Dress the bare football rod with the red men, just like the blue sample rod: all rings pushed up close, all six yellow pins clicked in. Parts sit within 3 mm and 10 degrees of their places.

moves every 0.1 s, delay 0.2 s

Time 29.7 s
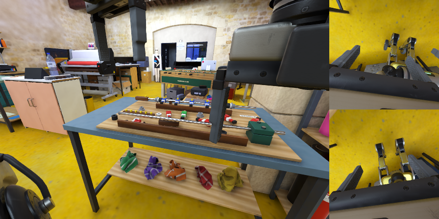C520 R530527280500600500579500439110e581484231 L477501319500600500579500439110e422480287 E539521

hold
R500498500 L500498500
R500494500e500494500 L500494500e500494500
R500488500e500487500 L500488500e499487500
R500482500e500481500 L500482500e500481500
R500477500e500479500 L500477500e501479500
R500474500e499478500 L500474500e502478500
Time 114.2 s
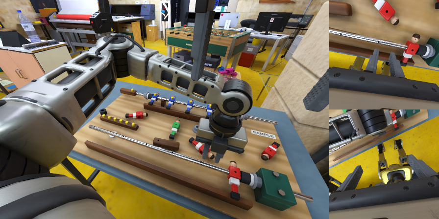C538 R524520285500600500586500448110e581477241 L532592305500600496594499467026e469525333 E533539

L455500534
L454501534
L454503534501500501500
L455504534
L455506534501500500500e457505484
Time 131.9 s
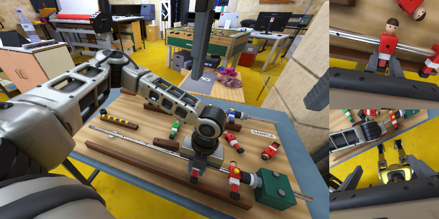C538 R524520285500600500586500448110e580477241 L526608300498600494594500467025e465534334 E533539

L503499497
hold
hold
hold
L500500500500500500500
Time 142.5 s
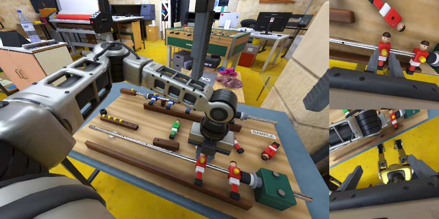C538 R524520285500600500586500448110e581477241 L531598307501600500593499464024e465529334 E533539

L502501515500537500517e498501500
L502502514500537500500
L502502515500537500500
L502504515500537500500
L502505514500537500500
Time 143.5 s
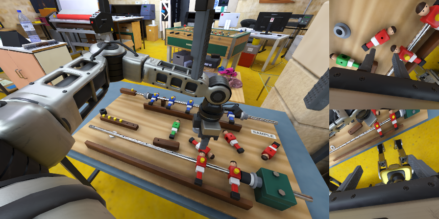C538 R524520285500600500586500448110e580477241 L533598324500600500486500401041e463529334 E533539

L502511512500535500500
L501513509500527500500
L501513507500517500500e501503500
L501508504500508500500
hold
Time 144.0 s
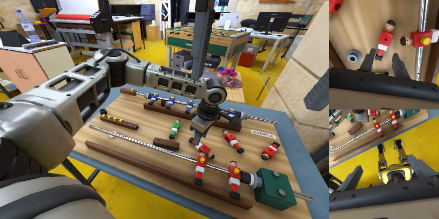C538 R524520285500600500586500448110e581477241 L534604330500600499429500429041e463534334 E533539

hold
hold
L500508500
L500517500
L500520500
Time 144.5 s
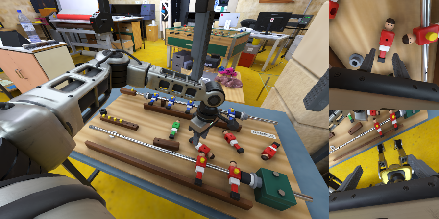C538 R524520285500600500586500448110e581477241 L534606331500600500425500434041e464534334 E533539

L500517500
L500513500
L500508500
L500505500
L500503500
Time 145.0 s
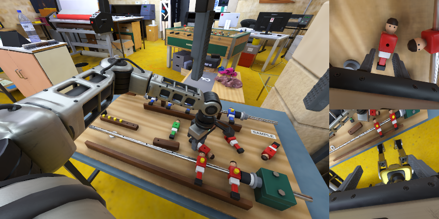C538 R524520285500600500586500448110e581477241 L534615331500600500425499434041e465539334 E533539

hold
hold
L500500500500500500460
hold
hold
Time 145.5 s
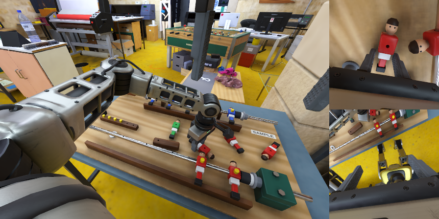C538 R524520285500600500586500448110e581477241 L534616331500600499425500434041e465540334 E533539

hold
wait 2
L500490500
L499479500
L495466501
Re500500500 L487458501500498500500e482476502
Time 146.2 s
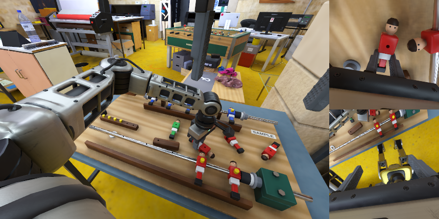C538 R524520285500600500586500448110e581477241 L534613331500600500425500434025e465539334 E533539

L471463503500493500500e468477502
L455475505500487500500
L447484507500480501500
L445488507500475501500
L444491507500472501500
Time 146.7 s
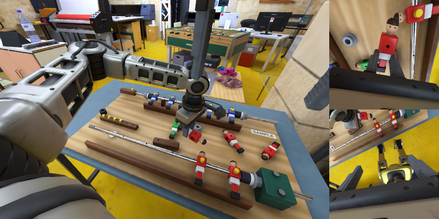C538 R524520285500600500586500448110e581477241 L519595332501600500435501424025e450529334 E533539

L444492507500470501500
L444494507500470501500e449500479
L444496507500470501500e449502474
L444498506500470502500e453506471
L444498506499470502500e455508467
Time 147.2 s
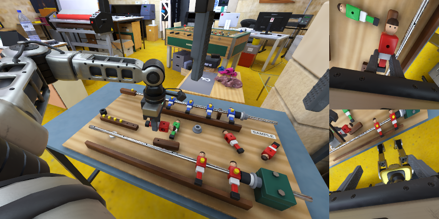C538 R524520285500600500586500448110e581478241 L488591336499600501484500401025e420529326 E533539

L444498507499470501500
L444500507500470501500
L444501507500470501500
L444502506499471501500
L444503506499471501500
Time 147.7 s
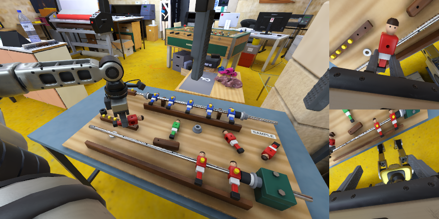C538 R524520285500600500586500448110e581477241 L457590338498600499541500409025e397533306 E533539

L444504507500470502500e483510466
L445505507500470502500e487510470
L446508506499472501500e489508472
L447511506499477500500
L451514506500483500500
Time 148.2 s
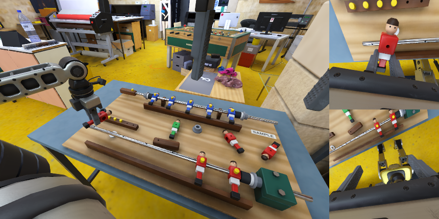C538 R524520285500600500586500448110e581477241 L425592341498600496584500446025e385538286 E533539

L461521505500490501500
L473526504500495501500
L486526502
L496522501e501503502
L501512500
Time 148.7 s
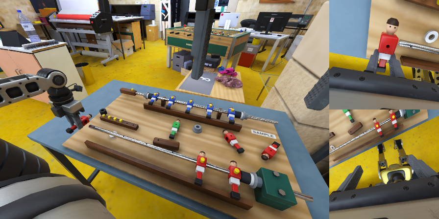C538 R524520285500600500586500448110e581477241 L404603343499600494595499467025e383539278 E533539

L501503500
hold
hold
L505499498498500500500
L509498496496500501500
L511498495
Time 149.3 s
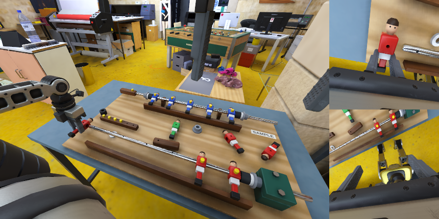C538 R524520285500600500586500448110e581477241 L404608343498600495594500467025e383540279 E533539

L513499494499500500500
L519500492
L526500489
L535500486
L543500483e503501509
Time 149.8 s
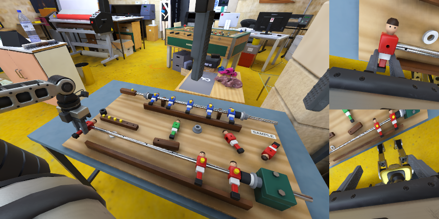C538 R524520285500600500586500448110e581477241 L411608341498600491594499467025e384539280 E533539

L547500481
L547499481
L547500481
L547500481
L548500481
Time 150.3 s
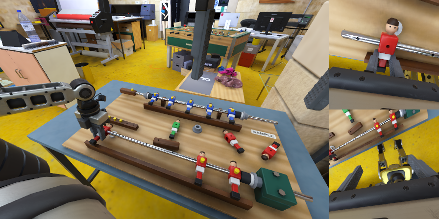C538 R524520285500600500586500448110e580477241 L434607333497600491594500467025e386538287 E533539

L548499481
L548500481
L547500481e530493538
L548499481e537491539
Re501499500 L548500481e543491538
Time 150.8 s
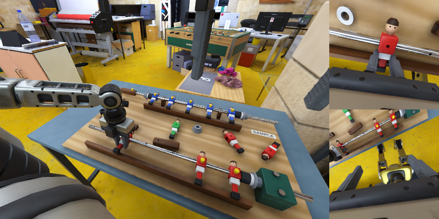C538 R524520285500600500586500448110e580477241 L460607323497600491594500467025e396535305 E533539

L548500481e547492535
L547499481
L545499482501500499500
L542500483502500499500
L533500486
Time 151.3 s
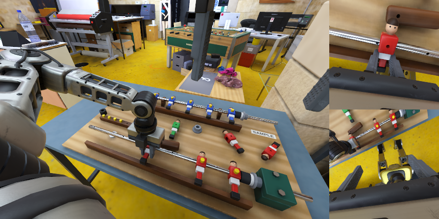C538 R524520285500600500586500448110e580477241 L487608314497600491594499467025e420531325 E533539

L523500490501500499500
L514500493
L508500496500500499500
L505500497
L503499497
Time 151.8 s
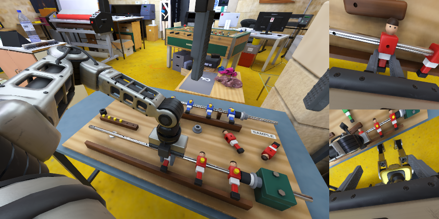C538 R524520285500600500586500448110e580477241 L502608309499600495594500467025e438531333 E533539

L502499498
hold
hold
L500500500500500500500
hold
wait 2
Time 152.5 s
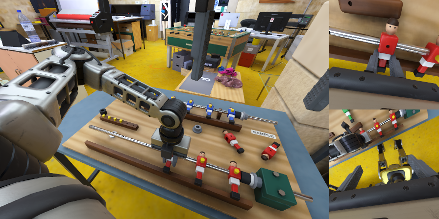C538 R524520285500600500586500448110e581477241 L504608308499600495594499467025e439531333 E533539

hold
hold
hold
hold
L500500500500500500513
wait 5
L500491499
L499481500
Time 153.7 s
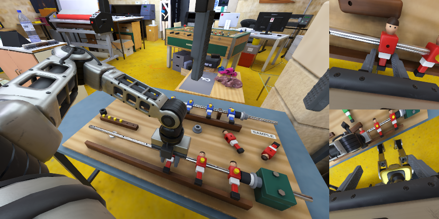C538 R524520285500600500586500448110e581477241 L504608308499600495594499467038e439531333 E533539

L493471506
L486467513
L475473523
L466482532500500500488
L462490536501500500500
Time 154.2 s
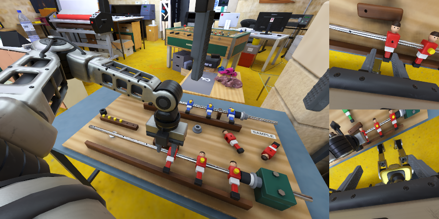C538 R524520285500600500586500448110e581477241 L499595312499600495594499467038e433527331 E533539

L461495537
L461499538501500500500
L461501538502500500500
L461504538
L461507537
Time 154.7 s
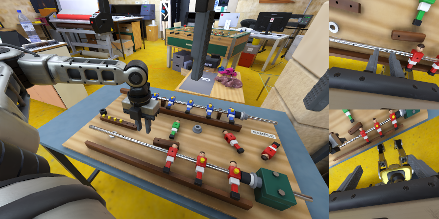C538 R524520285500600500586500448110e581477241 L476591334500600497594499467026e406530316 E533539

L461510537501500500500
L462512537502500500500
L463515536
L466519533502500500500
L472524527
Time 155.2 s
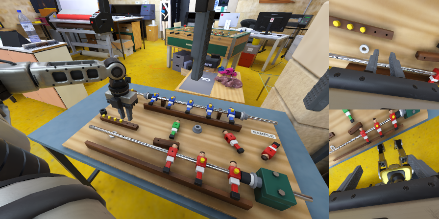C538 R524520285500600500586500448110e581477241 L456596352500600498594499467026e399533310 E533539

L480525519
L490522510
L497517504e503498504
L500511501
L501507499
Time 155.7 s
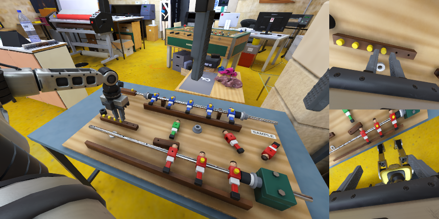C538 R524520285500600500586500448110e581478241 L444608362500600499594499467026e399534309 E533539

L501505499
L500503500
hold
hold
hold
